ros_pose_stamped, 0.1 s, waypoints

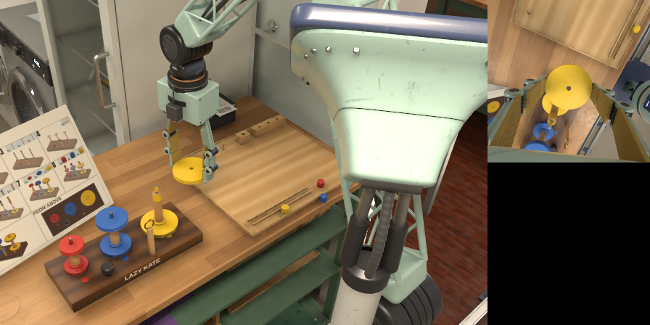R 624 24 190, 0 -1 -100, -96 -27 0, 94. Base. Camera -236 603 1012, 59 -52 -62, -64 -77 4
pose: {position: {x: 0.6244, y: 0.0235, z: 0.1901}, orientation: {x: 0.797, y: -0.605, z: 0.006, w: 0.004}}
gripper: {position: 0.0939}
base: {forward: 0.0000, left: 0.0000, turn_left: 0.000}

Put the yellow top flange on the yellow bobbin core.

pose: {position: {x: 0.6251, y: 0.0447, z: 0.2064}, orientation: {x: 0.797, y: -0.604, z: 0.000, w: 0.000}}
gripper: {position: 0.0842}
base: {forward: 0.0001, left: 0.0008, turn_left: 0.000}
